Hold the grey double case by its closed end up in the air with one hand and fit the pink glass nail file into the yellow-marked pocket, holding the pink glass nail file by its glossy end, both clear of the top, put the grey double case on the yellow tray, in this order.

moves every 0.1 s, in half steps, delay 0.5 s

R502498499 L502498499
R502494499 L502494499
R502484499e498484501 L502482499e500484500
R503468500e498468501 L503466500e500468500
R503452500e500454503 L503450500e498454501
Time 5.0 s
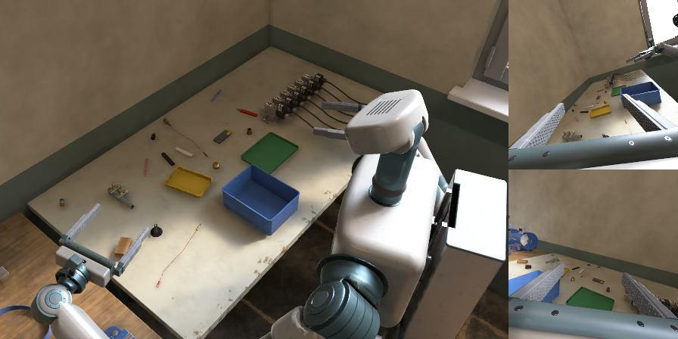C544 R550740552404507527527501596128e650784474 L418734441535507593591521464128e458766337

R502440499e505448509 L503440497e496448501
R502440499e504448507 L502442499e496448501
R502444499e502448506 L502444499e498448501
R502450499e500450500 L502450499e498450501
R502450499e500450500 L502448499e498450501
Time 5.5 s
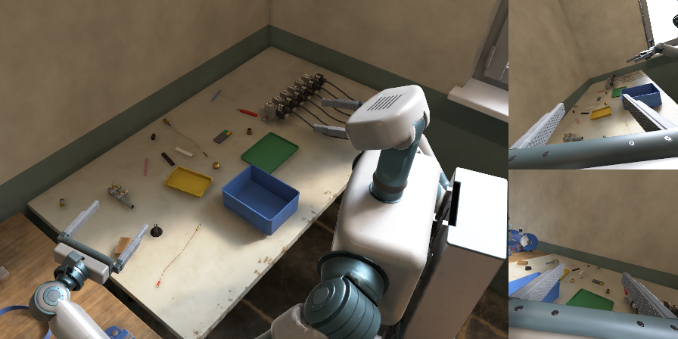C544 R550736552404507527527501596128e650781474 L418730441535507593591521464128e458763337

R503450497e500452500 L502448499e500450500
R503450497e499452498 L502450499e500452500
R502452499e497452500 L502450499e501452502
R502454499e495454497 L502454499e501454502
R502464499e492460491 L502464499e504458502
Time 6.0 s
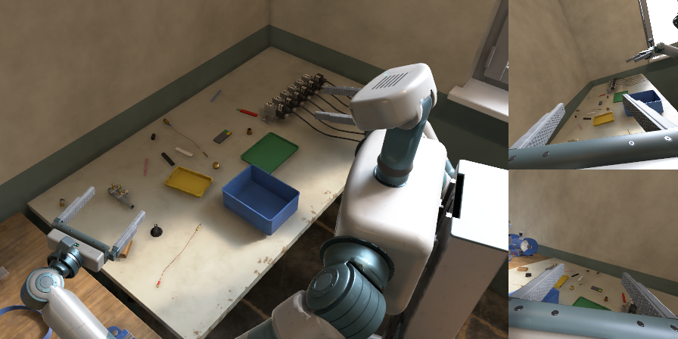C544 R550724552404507527527501596128e651769475 L418717441535507593591521464128e458752337

Re494476492
L504492499
hold
hold
R503496500 L502496499
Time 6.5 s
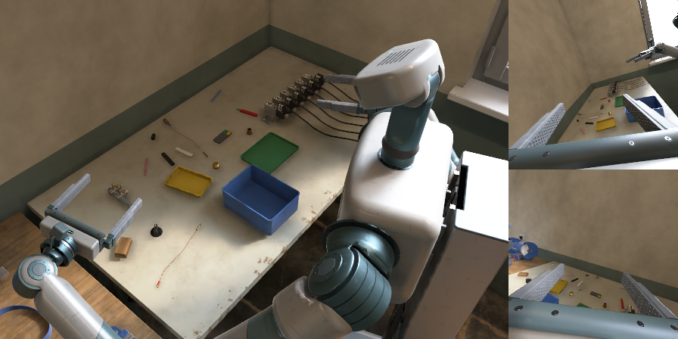C544 R550713552404507527527501596128e651758475 L418706441535507593591521464128e458740337

hold
hold
B503495491
B509487475
B514478458
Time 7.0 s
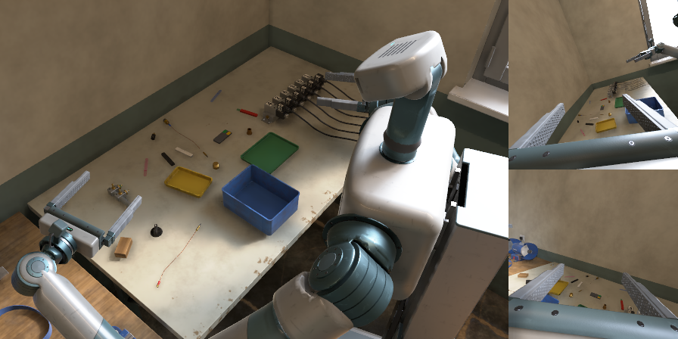C544 R550712552404507527527501596128e650755474 L418705441535507593591521464128e458738337

B518471446
B520467440
B520467441
B517472449
B512480462
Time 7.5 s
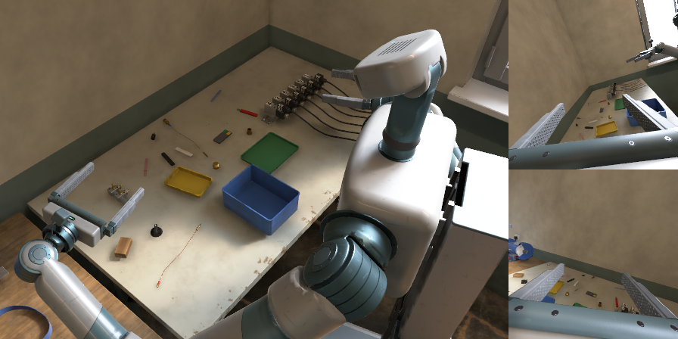C544 R557711556405507532532500595128e652755474 L419705451540506592589521460128e455737344

B506490479
hold
hold
hold
hold
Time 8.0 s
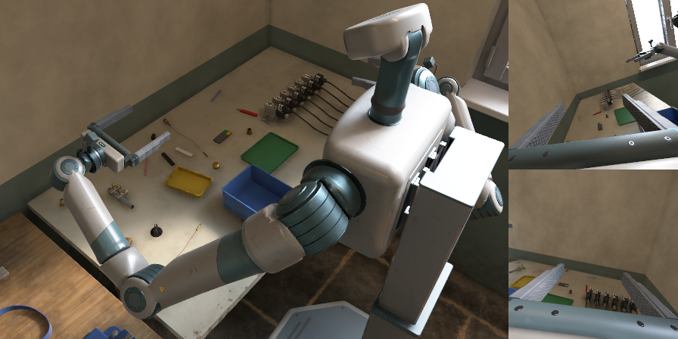C544 R586712579414507550551501586128e662755477 L430705505558507581579521442128e443737390

hold
hold
hold
hold
hold
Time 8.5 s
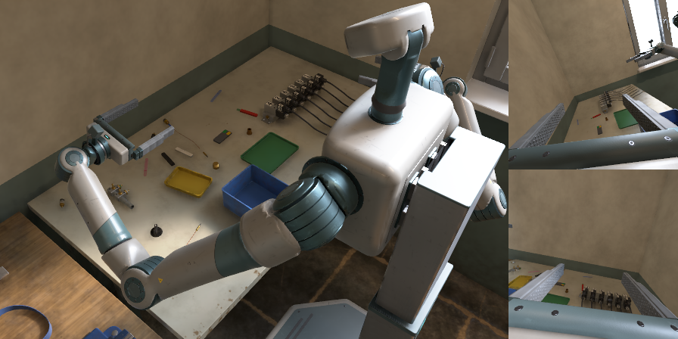C544 R590711579415507552553500585128e664755476 L431705508560507580577521440128e442737398

hold
hold
R488498511502498494500 L500502500497498501500
R472498527503496488494 L498510503494496501492
R451498551508490481500 L494518508492494502500
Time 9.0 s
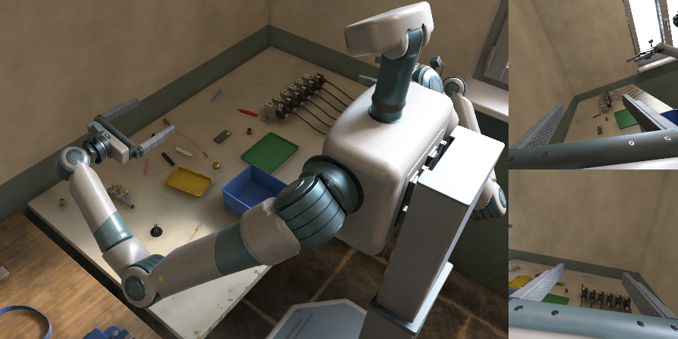C544 R590711579415507552553501585128e664755477 L431705509560507580577521440128e442737398

R434500571510488478496 L491528513490492500495
R425500582512488475500e512478656 L487532515487490501500
R419504583515488474496 L485534514484488502495
R414506580520492475500 L487532513484488502500
R410510575526496476495 L487530513486488503494
R403512564536500476500 L487530513487488501500
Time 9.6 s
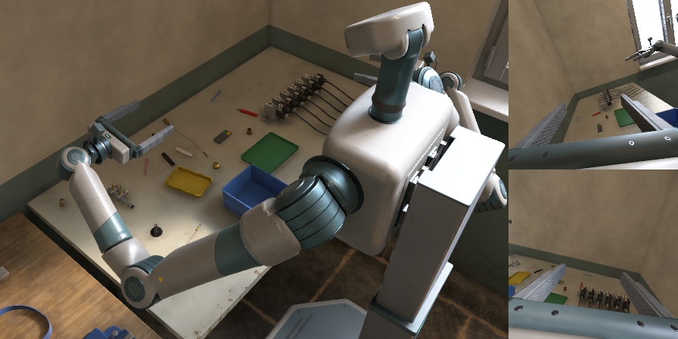C544 R585711584414511550550496586122e667753486 L431707509558509581579519441120e441737397

R397514556544504474496 L487532513486488503495
R395512540556508478500 L487534513486488503500
R397510524565508483496 L487532513486488503495
R400508505573506489500 L488532511486488500500
R406506492576502491496 L488530511486488500494
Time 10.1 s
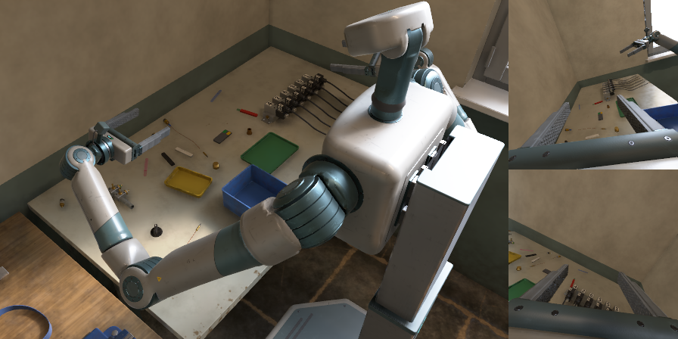C544 R566713603413522545540475588109e666749519 L427714514551519584583514446104e441737396

R414506480578496492500 L488532511484490502500
R419508474577490494496 L487532513486490503495
R424510470575482496500 L487532513486488503500
R429512466574476495496 L489534512486488503495
R436514466571472492500 L488532511486488503500
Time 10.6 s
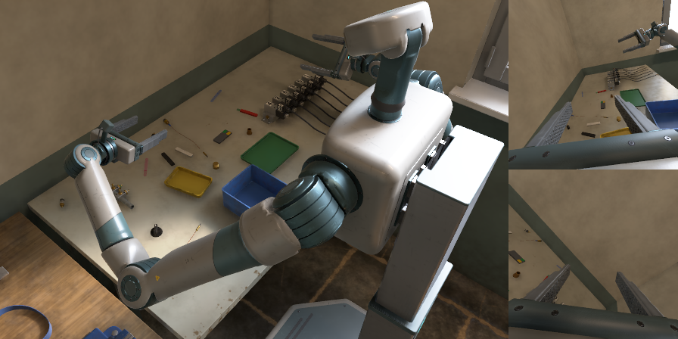C544 R542716612419512557536434566101e650756529 L424722517543529586588509453094e440736395

R440516464567466490496 L487532513484488502494
R444518462567462487500e524356652 L487532513486488500500
R449518461565458486495e499354647 L487532513486488500495
R455518460563456482500e478362632 L488532511486490503500
R461518461562456480496 L486530510486490503495
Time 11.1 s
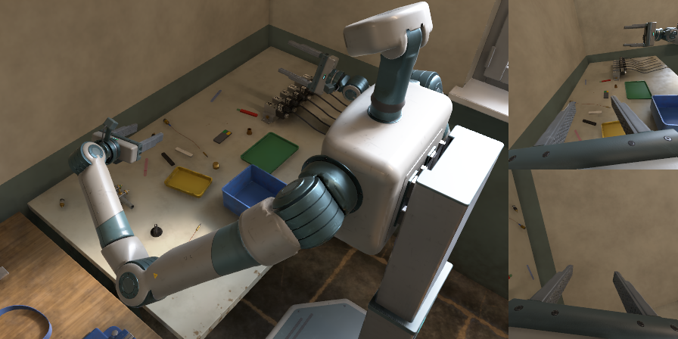C544 R523718607414483548529406519089e650755532 L421730520535539585592505460078e440735396

R466522465561458478500 L486532510486490503500
R469526467559460477496e449426572 L487532508487488501494
R469534467558460479500e441464552 L489532509487488501500
R465544469556458478496e432484543 L489530509487488501495
R461554471556456475500e419494541 L488528511486490503500
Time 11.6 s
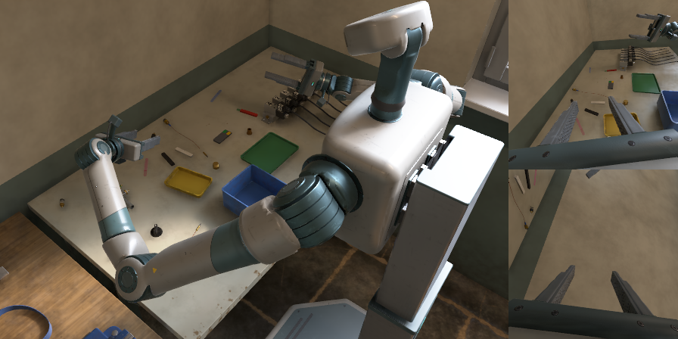C544 R510723600403476510521405476080e654726563 L418738524527549583595501468067e439734398

R456560472557456473496 L486530510484490502495
R455562474556456471500 L487532508484488502500
R454562476557456469496 L487534508484488502494
R456560480557456466500 L487532508487488501500
R457558481555456465495 L487530508487488501495
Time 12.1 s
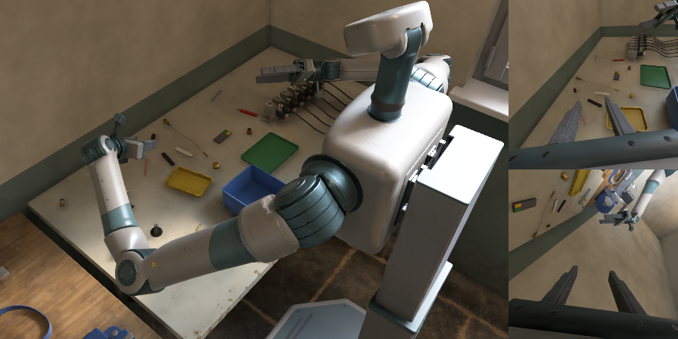C544 R502730593404496471521422441068e642712578 L415746527520558579597499476051e438733401

R459556486555458462500 L490532508486488503500
R459554489554460460496 L489532509486490503495
R460552492554462459500 L489532509486490503500
R461548493554462460500 L489532509484488502500
R461544493555464458500 L490530508484488502500
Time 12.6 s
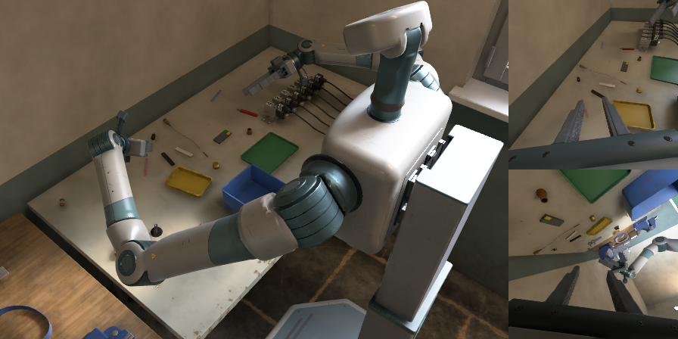C544 R491744587423534446532448421060e620709588 L412754530513567573599498485040e438731406

R462540496557464459500 L490532508486488503500
R463540497557466459500 L491532506487488501500
R463540497557466459500 L491532506487488501497
R465540498558468457500 L493532507486490503500
R465540498558468457500 L492532509486490503500
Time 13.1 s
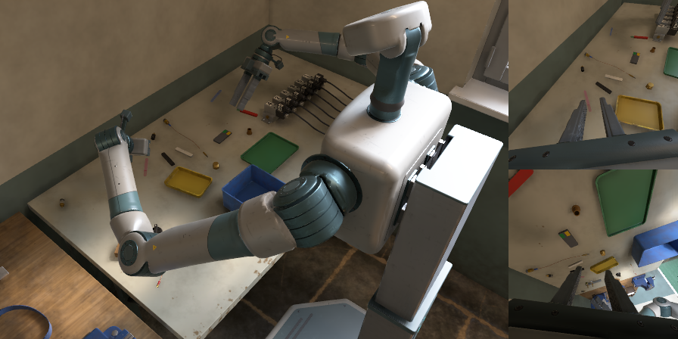C544 R482757585457575449547470417051e592702592 L409762532506575566600498494030e438731412

R468542500560468458500 L493532507486488503500
R470544499559468460500 L494532508487490501500
R472540498556472463500 L497530508490492500500
R475536495550476469500 L500524507
R480526494540480477500 L501518506e503496514
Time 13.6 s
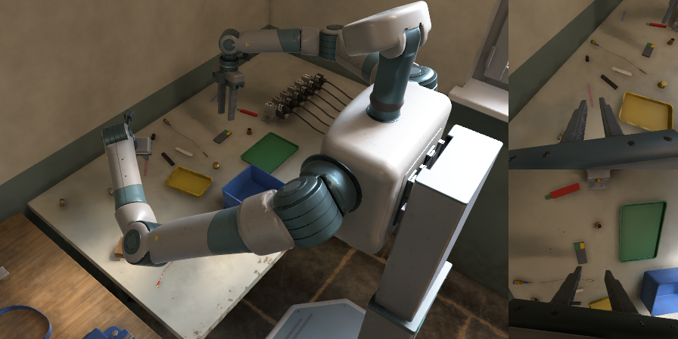C544 R473767585496598482563488423051e561694588 L407770535500582557600499503027e440730418

R487520494526486484500 L501512503
R495510497514492493500
R501504498507496497500
hold
hold
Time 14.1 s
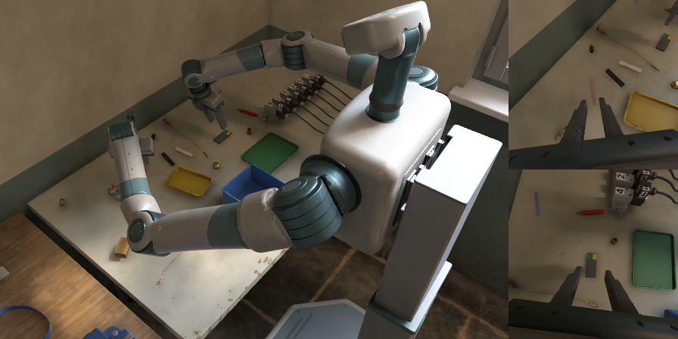C544 R466776586525593528577498436051e532692572 L405777537496587550600499510027e441729425

hold
hold
hold
R504498498 L504496498
R505496496
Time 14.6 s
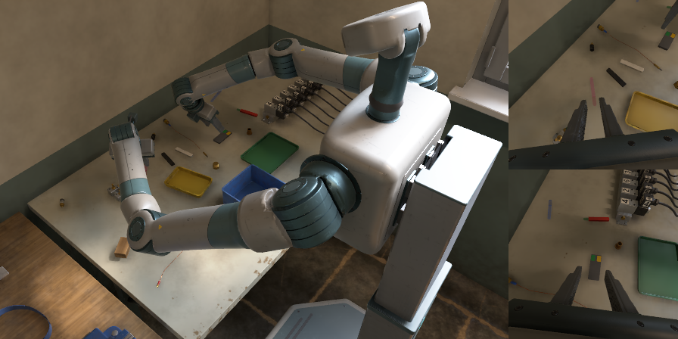C544 R464779586529586541581500441051e526694565 L405779537495587550600500510027e441729426

L504496498
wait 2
R504508501 L501508503
R508520506 L502520508
R513538509500502500500 L500536517
R517548511 L500546522502502501500
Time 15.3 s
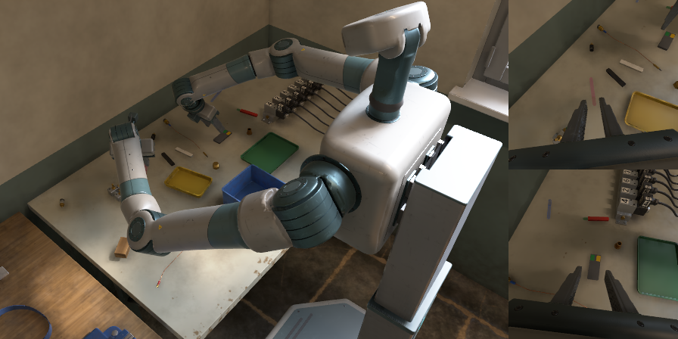C544 R464779585529586541581500441051e526694566 L405779537495587550600500510027e441729425

R515554510 L500552522
R513552509 L499552516
R509542504 L500540510
R506528502 L501528503
R503516499 L502518501
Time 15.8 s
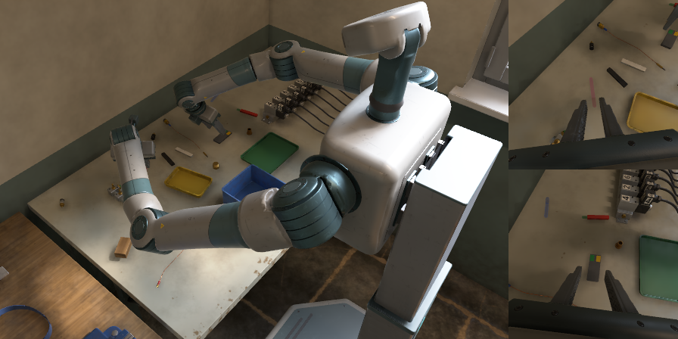C544 R466783587530586540580500441051e526696565 L405783540496587550600500510027e442730427

R504512498 L503512499
L502506497
hold
hold
R504506498497500501460 L501504498497500501473
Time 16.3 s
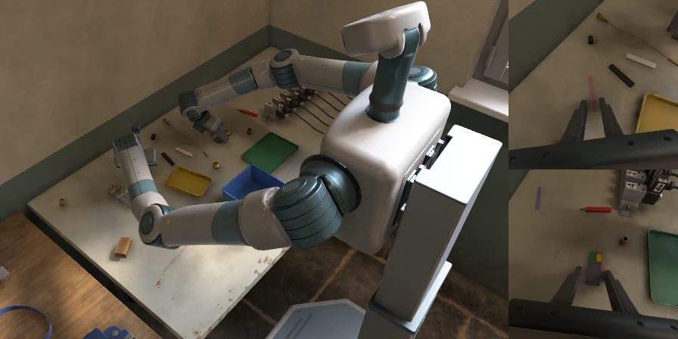C544 R467794588530586540580500440051e527702564 L404793543496586550600500509027e446732432

R504502498499500502460 L501502498
R503498499500500500460 L501496498
R503492499500498500500 L501490498
R502478501500486500500 L503474499500506500500
R500464500500472500500 L506458499502512501500
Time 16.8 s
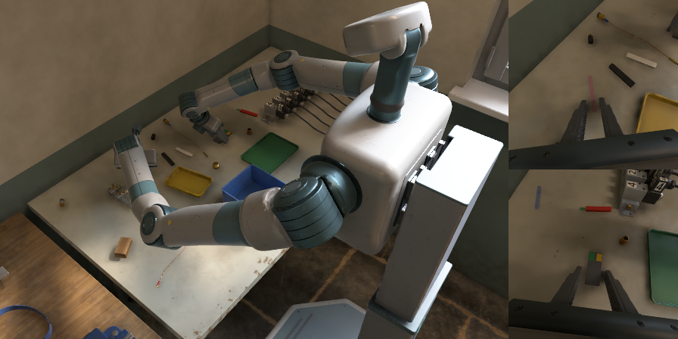C544 R467794588530586541580500441051e526703563 L404794543496586551600500509022e447732433

R498456499500454500500 L511448498502522501500
R497456498500440500500 L514448497500528500500
R497458498500432500500 L517450500501530498500e480462515
R499460494500430500500 L519452501501530498500
R501460491498430499500 L524456500500532500500
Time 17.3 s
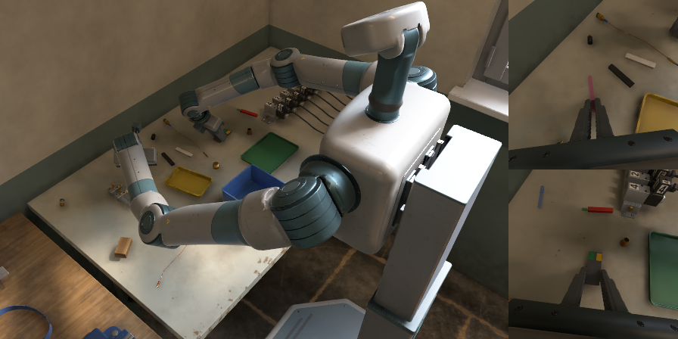C544 R467792589528587542583500445032e528702565 L404792543496587550600500507009e446732433

R502460487500430500500e553456543 L530458499500532500500
R504462483500430500500 L536460500500532500500
R505466479500430500500 L539462503501530498500
R510468475498430499500 L543468500500532500500
R512470472498430499500 L545474502498532499500
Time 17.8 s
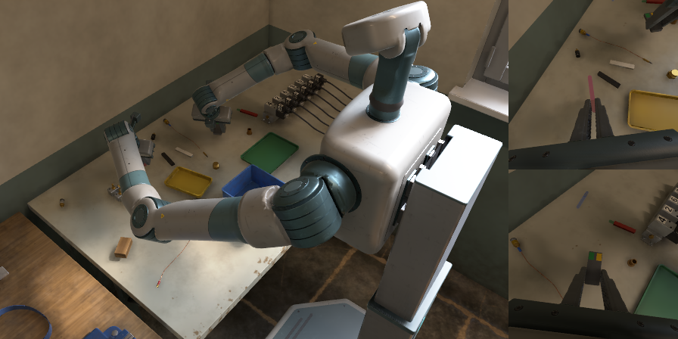C544 R466783588505586550600500491032e538693576 L408781543507586550599500485009e442726433

R513472470500430500500e568470532 L548478501500532500500
R515476467499430502500e566472528 L549480502501530498500
R516480465499430502500e565472525 L550484501501530498500
R519482462500430500500e565474522 L550486501501530498500
R520484460500430500500e560472519 L550488501500532500500
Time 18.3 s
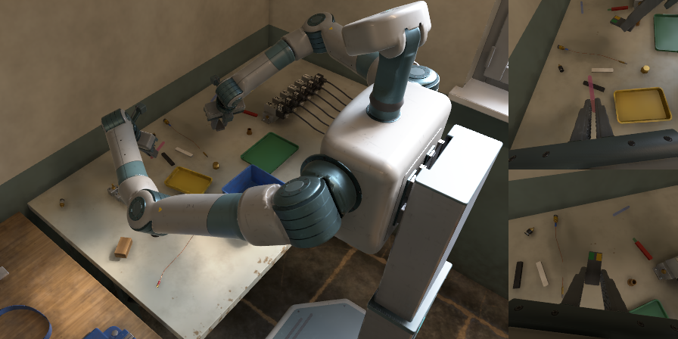C544 R467775584478586545589500545032e552684586 L416773543519586547592501461009e441722435

R523486460498430499500e555470516 L552490499500532500500
R524490458498430499500e547470513 L552492499500532500500
R524488458500430500500e536462508 L550490501500530500500e509492523
R527492458500430500500e524458504 L552492499498530499500e512488532
R527492458500430500500e512452501 L550492498498530499500
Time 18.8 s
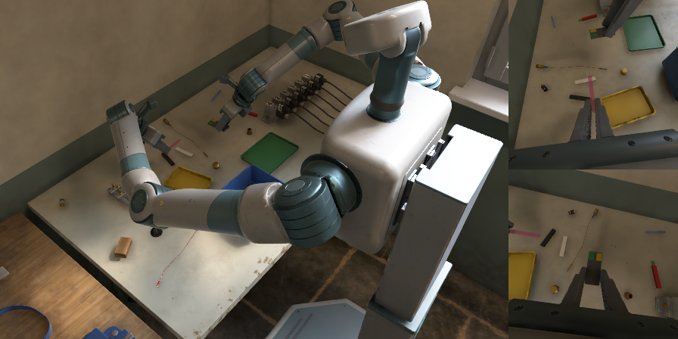C544 R471770577457586526551499586032e568677592 L427769544530586541580500440009e441719438

R525492459498434499500e495448497 L549490499501530498500
R526492462500438500500 L544494499500528500500
R520492467500448500500 L537494499500524500500
R516494472500458500500e506506502 L528494498500518500500
R512494482500474500500e512522503 L524494500500512500500
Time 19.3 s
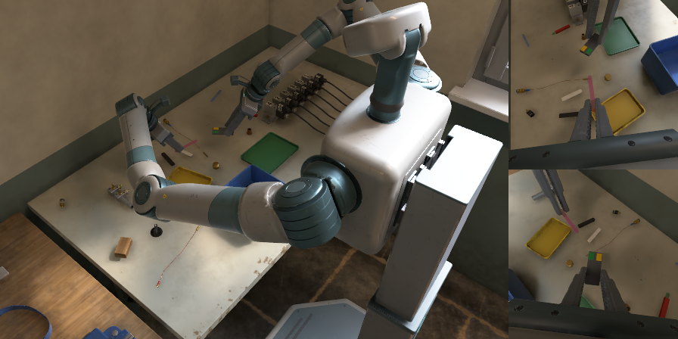C544 R476769568450586500498500600032e579669595 L438768545539586532563500422009e443718443

R508496488500486500500 L524496504
L524496507
R501498496 L518496505
L512498503
hold
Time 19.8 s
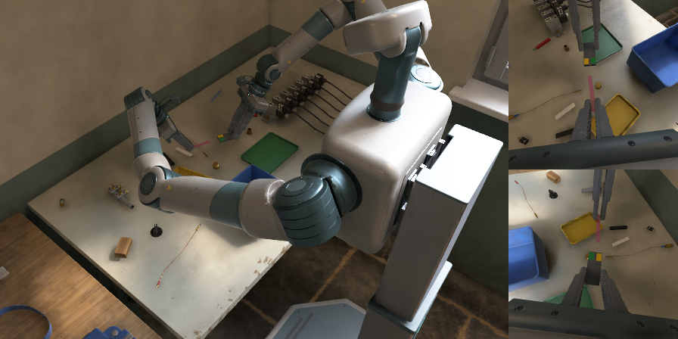C544 R481767561454586479458500591032e580661595 L447767545545586524547500412009e445716448

hold
hold
hold
hold
R501498496 L499498494
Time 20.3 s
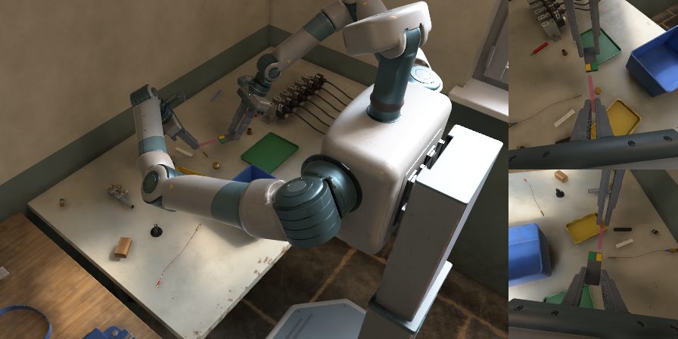C544 R481767560455586477454500589032e581664595 L451767547545586523545500411009e447717450

L500498493
hold
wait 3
L504496501
L506496502
L508496503
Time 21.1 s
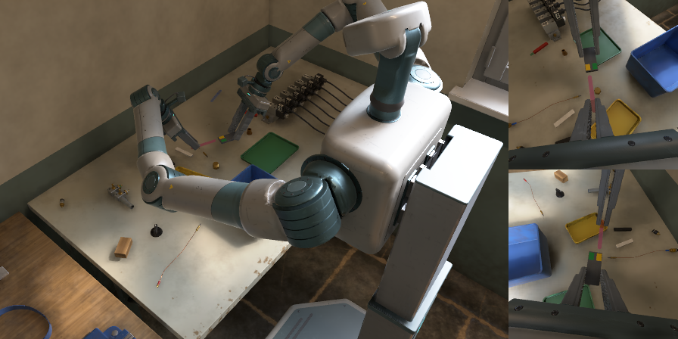C544 R481767560455586477454500589032e581664595 L451767547545586523546500411009e447717450

L508496503
L509496504
L511498502
L511498502
L512498501
L511496502
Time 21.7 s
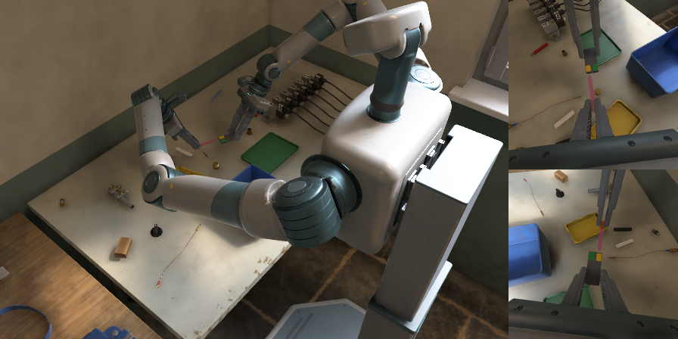C544 R481767560455586477454500589032e581664595 L452767547545586523546500411009e447717451

L511496502
L507498500
R501498496 L504498498
hold
hold
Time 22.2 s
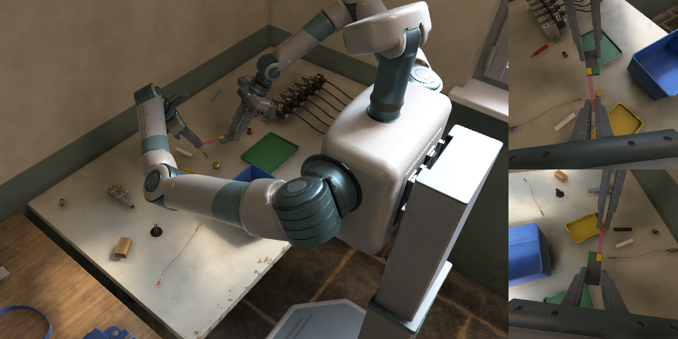C544 R481767560455586477454500589032e581664595 L454767549545586523546500411009e448717452

hold
L507498500501500498500
L515498503
L527498511
L534498514503500499500
L538498516
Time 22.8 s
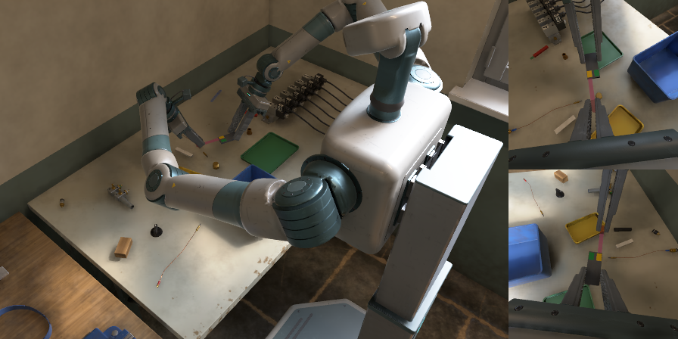C544 R481767560455586477454500589032e581664595 L455767549546586523546500411009e448717452

L538498516501500498500
L538498516
L538498516
L533498513
L527496511
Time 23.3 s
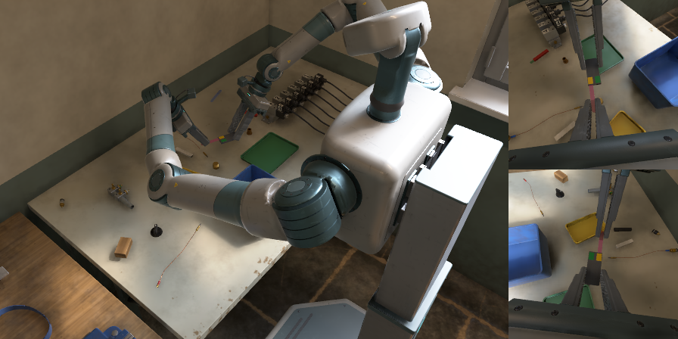C544 R481767560455586477454500589032e581664595 L460767552546585524545500411009e450718453

L520496506
L512496503
hold
hold
L504498498
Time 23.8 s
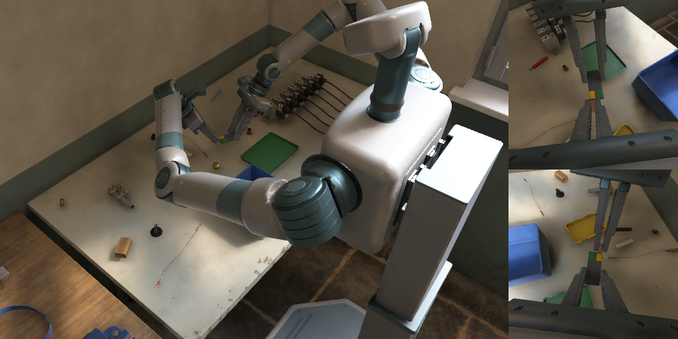C544 R481767560455586477454500589032e581664595 L468767556547585524545500411009e453720456

hold
hold
L504498498501500498515
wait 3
L493492493
L480480486
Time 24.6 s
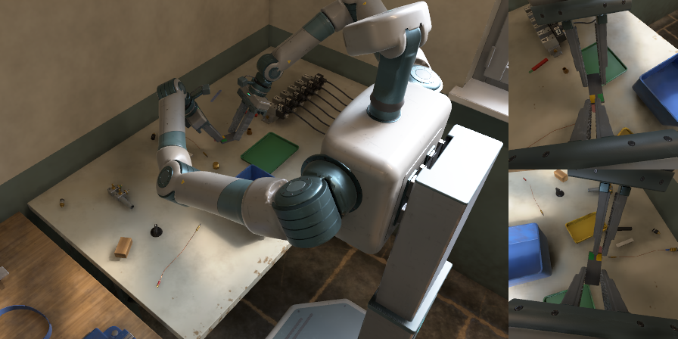C544 R482768560455587477454500589032e581663595 L469767557547585524545500411009e454720457

R496498492 L455466474
R488500482500502500500e488522499 L428452460e461464479
R474502468500510500500e481534499 L412450452
R461504454500524500500e471554497 L408456450
R450504446500536500500e460568492 L416464453e479480488
R438504438502548501500e444584486 L421470453e472470481
